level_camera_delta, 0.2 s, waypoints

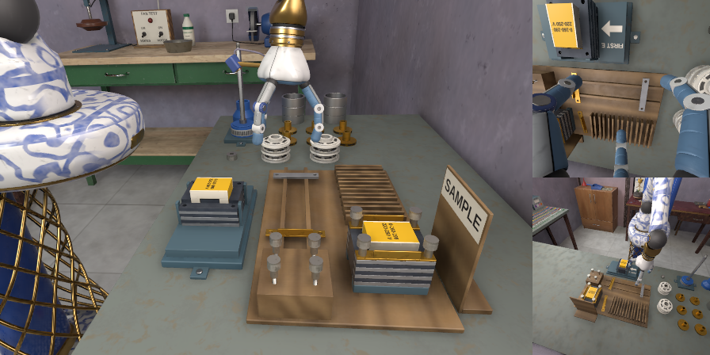R 15 227 609, -11 98 -15, 53 18 83, 121, tips 0 -69 147, 59 35 147, -59 34 147. Base. Camera 355, -2 47 88, 100 3 0

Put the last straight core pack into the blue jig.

R521538505495463501501t500500500i500500500m500500500 B500500500
